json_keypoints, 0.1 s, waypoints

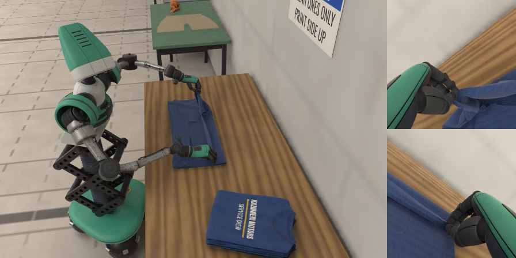R 692 -129 826, 52 13 -85, 83 19 53, 0, tips 14 46 122, 16 59 126, 3 55 125, -13 50 122, -28 52 109. L 572 361 939, 29 7 -95, -93 -21 -30, 0, tips 20 -53 120, 22 -61 127, 5 -46 121, -12 -49 122, -28 -51 109. Base. Camera 767 -1465 2019, -10 80 -60, 99 10 -3
{"right": {"points": [629.9, -144.7, 927.9, 683.5, -131.1, 820.9, 700.0, -127.4, 831.5], "thumb": [13.9, 45.5, 121.6], "index": [16.4, 59.1, 125.7], "middle": [3.2, 55.4, 124.9], "ring": [-12.6, 50.1, 122.0], "little": [-27.8, 52.4, 109.2]}, "left": {"points": [537.0, 352.2, 1053.8, 562.4, 358.5, 936.3, 581.0, 362.8, 942.2], "thumb": [20.4, -52.6, 119.6], "index": [22.2, -61.4, 127.0], "middle": [4.9, -46.3, 121.3], "ring": [-12.4, -49.5, 121.6], "little": [-27.7, -51.2, 109.4]}, "base": [0.0, 0.0, 0.000]}

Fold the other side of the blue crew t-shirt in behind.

{"right": {"points": [630.3, -144.8, 928.7, 684.0, -131.4, 821.7, 700.5, -127.7, 832.4], "thumb": [19.3, 73.1, 106.3], "index": [20.0, 35.9, 115.6], "middle": [4.5, 47.4, 120.8], "ring": [-12.6, 50.0, 122.0], "little": [-27.7, 52.4, 109.2]}, "left": {"points": [484.5, 340.5, 1016.9, 512.3, 346.7, 899.9, 530.8, 350.8, 906.3], "thumb": [19.6, -73.9, 105.8], "index": [19.3, -35.1, 115.5], "middle": [5.0, -45.3, 120.7], "ring": [-12.5, -50.4, 121.6], "little": [-27.6, -52.1, 109.4]}, "base": [0.1, 0.0, 0.000]}
